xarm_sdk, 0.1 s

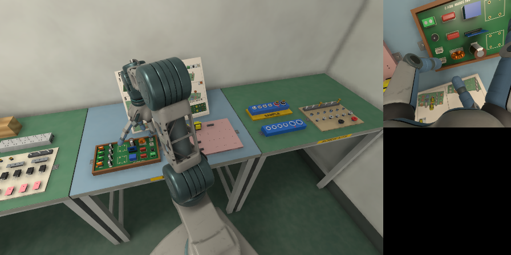R 578 -64 841, 0 0 -100, 99 11 0, 35, tips 0 -27 158, 123 0 138, 0 27 158, -123 0 138. Base. Head -37 45. Camera 5 115 1436, 56 -42 -71, -60 -80 0
arm.set_servo_cartesian([578.2, -63.8, 841.5, 180.0, -0.2, 96.5])
arm.set_gripper_position(187)
arm.move_thumb(0.0, -27.3, 157.7)
arm.move_index(123.5, 0.0, 138.1)
arm.move_middle(0.0, 26.9, 158.2)
arm.move_ring(-123.5, 0.0, 138.2)
base.move(0.0, 0.0, 0.0)
head.move(-36.9, 45.5)

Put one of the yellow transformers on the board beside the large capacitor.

arm.set_servo_cartesian([566.7, -109.3, 841.8, 179.9, -0.3, 87.0])
arm.move_thumb(0.0, -27.0, 157.7)
arm.move_index(123.4, 0.0, 138.2)
arm.move_middle(0.0, 27.1, 158.1)
arm.move_ring(-123.2, 0.0, 138.3)
head.move(-36.8, 45.5)
